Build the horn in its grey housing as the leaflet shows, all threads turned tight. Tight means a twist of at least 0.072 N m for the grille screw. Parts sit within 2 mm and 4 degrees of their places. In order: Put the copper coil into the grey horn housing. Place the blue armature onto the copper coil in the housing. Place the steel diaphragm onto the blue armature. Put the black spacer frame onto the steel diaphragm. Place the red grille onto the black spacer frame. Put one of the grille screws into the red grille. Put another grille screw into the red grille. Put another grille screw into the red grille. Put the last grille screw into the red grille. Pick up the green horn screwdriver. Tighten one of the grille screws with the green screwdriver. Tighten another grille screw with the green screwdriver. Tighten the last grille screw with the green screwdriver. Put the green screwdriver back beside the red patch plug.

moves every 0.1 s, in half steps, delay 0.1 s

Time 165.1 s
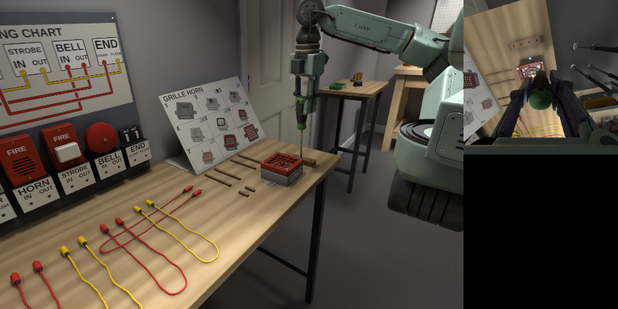C526 R554552439500600500571500429031e631527411

R497500499500380500500e497502503
R499498496502380499500e500498500
R499500496500378500500e502500499
R499502498500380500500e501498497
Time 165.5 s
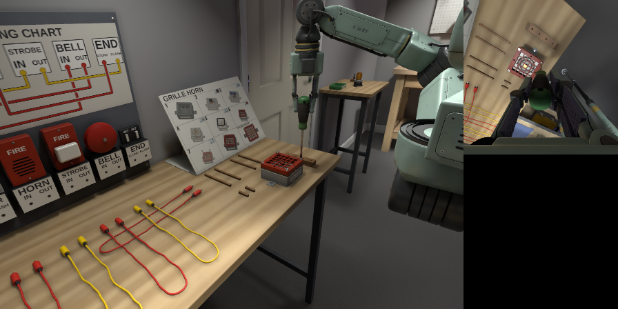C526 R553552438500600501600500506031e631528412

R499500498500380500500e500502500
R501498497500380500500e502500499
R501500497500378500500e503496497
R501500497500378500500e504492494
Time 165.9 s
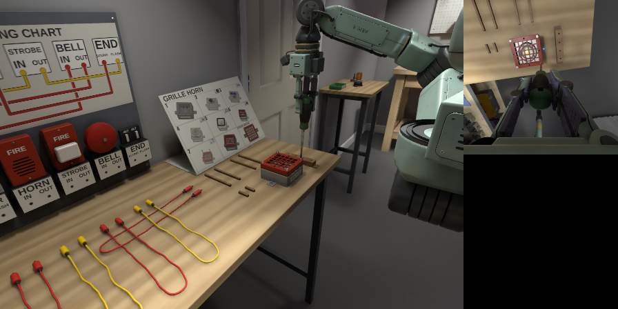C526 R553552438500600500561500579031e631528411

R503500497500378500500e504502499
R503500497500378500500e501504502
R502500499500378500500e501500497
R502498499500378500500e501498497
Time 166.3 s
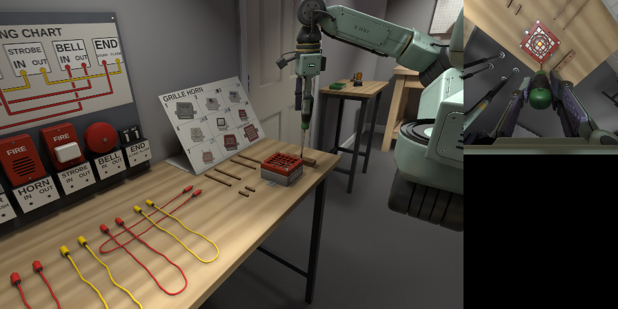C526 R553552438500600500469500595031e632528411

R504498500500380500500e503498497
R503500501500380500500e502500499
R503500501500378500500e501496497
R501500502500376500500e500500500
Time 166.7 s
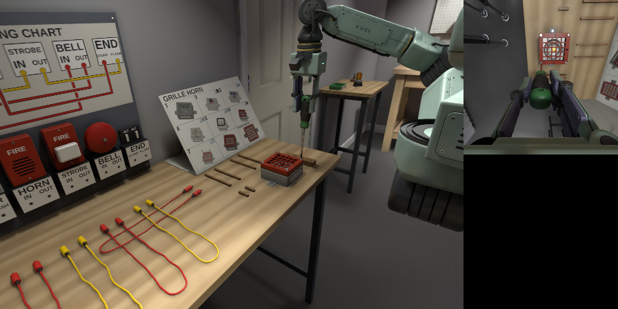C526 R554552438500600500413500549031e632528410

R503498503500380500500e499504503
R501500504500378500500e498500501
R501500502500388500500e499502503
R501504502500426500500e501502502
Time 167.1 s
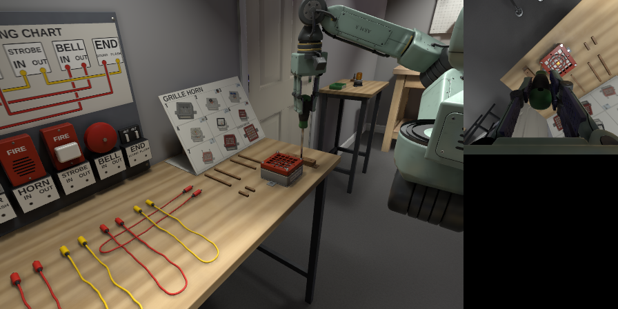C526 R554552438500600500406500467031e632528411

R500508500500468500500
hold
R500504500
hold
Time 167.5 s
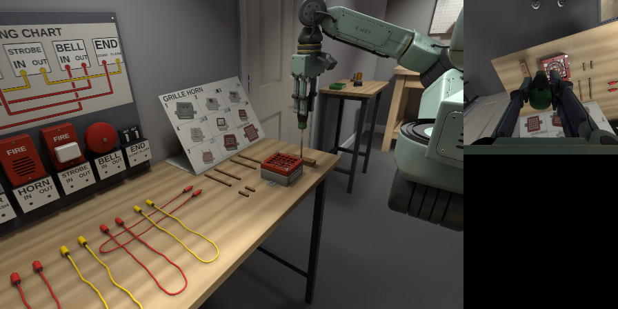C526 R554553438500600500416500446031e632528411

hold
R499504498500548500500
R499504498500596500500e507476480
R499504496500620500500e504480483
